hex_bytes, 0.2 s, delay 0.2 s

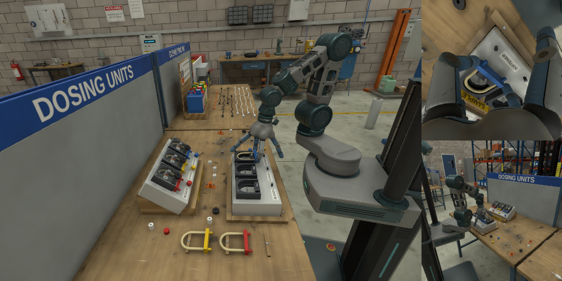R 180 501 812, -15 99 1, -7 0 -100, 72, tips 0 -45 158, 110 0 149, 0 46 158, -110 0 149. Base. Camera 612, -2 46 89, 100 5 0

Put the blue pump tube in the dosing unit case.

8087FE82B800800800A48800800800800800800800800800800800800800800800
